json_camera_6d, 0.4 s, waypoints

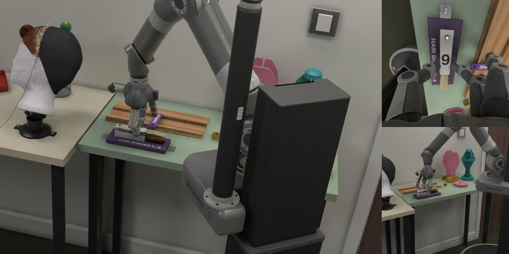R -178 -1 1993, -6 82 57, 21 -55 81, 21, tips 0 -24 176, 30 99 175, 0 20 178, -30 99 175. Base. Camera 1059, 9 -87 -49
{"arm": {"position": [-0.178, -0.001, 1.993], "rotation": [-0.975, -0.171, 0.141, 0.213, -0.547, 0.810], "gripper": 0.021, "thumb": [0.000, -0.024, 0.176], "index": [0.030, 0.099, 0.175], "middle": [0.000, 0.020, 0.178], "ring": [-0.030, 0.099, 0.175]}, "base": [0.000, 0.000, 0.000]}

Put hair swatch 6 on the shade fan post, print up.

{"arm": {"position": [-0.178, 0.007, 1.997], "rotation": [-0.973, -0.175, 0.149, 0.222, -0.545, 0.809], "gripper": 0.007, "thumb": [0.000, -0.023, 0.175], "index": [0.030, 0.099, 0.175], "middle": [0.000, 0.019, 0.177], "ring": [-0.030, 0.099, 0.175]}, "base": [0.000, 0.000, 0.000]}
